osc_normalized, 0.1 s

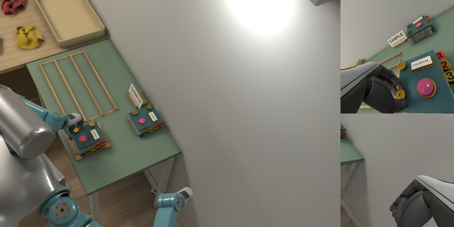R 469 -414 173, 1 0 -100, 100 -9 1, 0, tips 21 44 80, 18 48 125, 6 43 74. L 388 186 85, 0 0 -100, -96 -28 0, 17, tips 15 -31 124, 24 -63 125, 6 -62 125. Base. Camera -103 -664 1665, 47 33 -82, 70 -70 12

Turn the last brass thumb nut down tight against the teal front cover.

[0.000, 0.000, 0.000, 0.000, 0.000, 0.000, 1.00, 0.000, 0.000, 0.000, 0.000, 0.000, 0.000, 0.000, 0.000, 0.000, 0.004, -0.004, -0.003, 0.001, 0.000, -0.277, 0.95, 0.000, 0.000, 0.000, 0.000, 0.000, 0.000, 0.000, 0.000, 0.000, 0.000, 0.000, 0.000]
